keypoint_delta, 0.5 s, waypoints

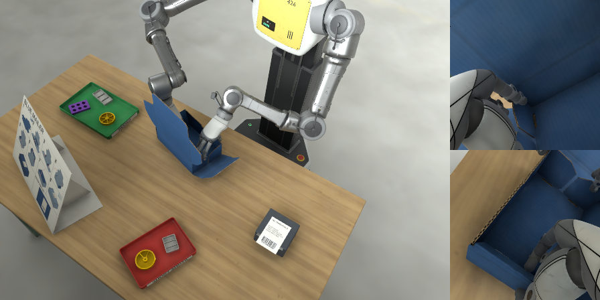R -179 1218 1011, -23 94 26, 62 35 -70, 12, tips 17 32 121, 18 74 123, 7 47 73, -11 45 65. L -21 1176 874, -5 100 -6, 62 8 78, 104, tips 8 12 132, 25 -109 136, 7 -126 131, -11 -106 131. Base. Camera 2052, 3 81 59, 100 -4 0

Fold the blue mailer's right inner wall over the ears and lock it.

R505515490502500497487493514t501516495i502486495m500500504r500499504 L498509496504495505511507512t500497501i501500500m499515504r500500500 B500500500
